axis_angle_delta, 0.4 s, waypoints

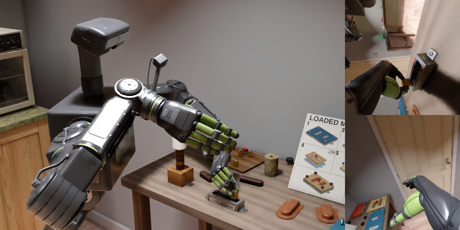R 417 -285 442, 77 35 -53, 49 -86 15, 96, tips 15 -12 123, 21 106 124, 4 106 125, -13 107 122, -28 104 102. L 421 148 59, 62 -40 -67, 54 84 0, 6, tips 16 -32 124, 15 -62 125, 7 -45 63, -10 -43 56, -22 -41 51. Base. Camera 493 -1221 810, -18 93 -33, 98 18 -4

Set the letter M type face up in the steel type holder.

right position: 0.0 0.1 0.0; thumb: 0.0 0.0 0.0
left position: 0.2 0.0 -0.4; rotation: 0.74 -0.67 0.01 1.5; gripper: 0.0; thumb: 0.1 -1.8 -0.6; index: 0.3 1.8 -0.6; middle: 0.0 0.0 0.0; ring: 0.0 0.0 0.0; little: 0.1 0.0 0.1
base: 0.0 0.0 0.0
